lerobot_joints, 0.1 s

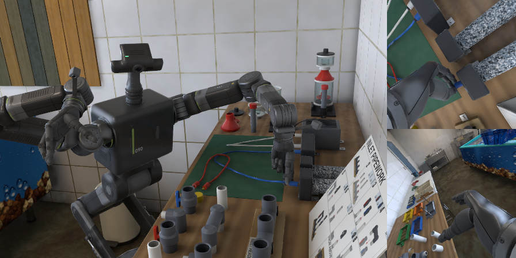R joints 37 117 20 139 -102 102 -19, 362 -415 306, 87 -10 -48, -16 -98 -7, 96, tips 15 -12 123, 21 106 124, 4 106 125, -13 107 122, -28 104 102. L joints 121 28 -112 70 -70 87 -20, 619 175 45, 30 -47 -83, 44 -70 56, 3, tips 14 -36 124, 24 -56 125, 6 -52 126, -9 -41 57, -22 -41 52. Torso joints 169. Base. Camera 1240 -804 669, -69 64 -35, 70 71 -7
{"right_j1.pos": 37.1, "right_j2.pos": 117.3, "right_j3.pos": 20.1, "right_j4.pos": 138.7, "right_j5.pos": -102.5, "right_j6.pos": 102.3, "right_j7.pos": -18.8, "right_grip.pos": 100, "right_thumb_x.pos": 14.9, "right_thumb_y.pos": -12.0, "right_thumb_z.pos": 123.1, "right_index_x.pos": 21.1, "right_index_y.pos": 105.7, "right_index_z.pos": 124.2, "right_middle_x.pos": 3.9, "right_middle_y.pos": 106.3, "right_middle_z.pos": 125.3, "right_ring_x.pos": -12.6, "right_ring_y.pos": 106.7, "right_ring_z.pos": 121.6, "right_little_x.pos": -28.2, "right_little_y.pos": 104.4, "right_little_z.pos": 102.2, "left_j1.pos": 120.9, "left_j2.pos": 27.6, "left_j3.pos": -112.4, "left_j4.pos": 69.9, "left_j5.pos": -70.0, "left_j6.pos": 87.4, "left_j7.pos": -19.9, "left_grip.pos": 4, "left_thumb_x.pos": 14.0, "left_thumb_y.pos": -35.6, "left_thumb_z.pos": 124.4, "left_index_x.pos": 23.5, "left_index_y.pos": -56.4, "left_index_z.pos": 124.9, "left_middle_x.pos": 6.2, "left_middle_y.pos": -51.6, "left_middle_z.pos": 126.1, "left_ring_x.pos": -9.5, "left_ring_y.pos": -40.6, "left_ring_z.pos": 57.2, "left_little_x.pos": -21.6, "left_little_y.pos": -40.8, "left_little_z.pos": 51.7, "t1.pos": 169.3, "forward.pos": 0.0, "left.pos": 0.0, "turn_left.pos": 0.0}

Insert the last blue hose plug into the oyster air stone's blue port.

{"right_j1.pos": 36.6, "right_j2.pos": 117.7, "right_j3.pos": 20.4, "right_j4.pos": 138.6, "right_j5.pos": -102.3, "right_j6.pos": 102.1, "right_j7.pos": -18.6, "right_grip.pos": 100, "right_thumb_x.pos": 14.9, "right_thumb_y.pos": -12.0, "right_thumb_z.pos": 123.1, "right_index_x.pos": 21.1, "right_index_y.pos": 105.6, "right_index_z.pos": 124.2, "right_middle_x.pos": 3.9, "right_middle_y.pos": 106.3, "right_middle_z.pos": 125.3, "right_ring_x.pos": -12.6, "right_ring_y.pos": 106.7, "right_ring_z.pos": 121.6, "right_little_x.pos": -28.2, "right_little_y.pos": 104.3, "right_little_z.pos": 102.2, "left_j1.pos": 120.3, "left_j2.pos": 27.2, "left_j3.pos": -112.4, "left_j4.pos": 67.0, "left_j5.pos": -70.5, "left_j6.pos": 87.4, "left_j7.pos": -21.5, "left_grip.pos": 0, "left_thumb_x.pos": 18.6, "left_thumb_y.pos": -66.0, "left_thumb_z.pos": 110.9, "left_index_x.pos": 21.1, "left_index_y.pos": -43.4, "left_index_z.pos": 119.6, "left_middle_x.pos": 4.5, "left_middle_y.pos": -35.0, "left_middle_z.pos": 116.3, "left_ring_x.pos": -10.5, "left_ring_y.pos": -41.5, "left_ring_z.pos": 56.8, "left_little_x.pos": -21.5, "left_little_y.pos": -41.7, "left_little_z.pos": 51.1, "t1.pos": 169.1, "forward.pos": -0.1, "left.pos": 0.0, "turn_left.pos": 0.0}
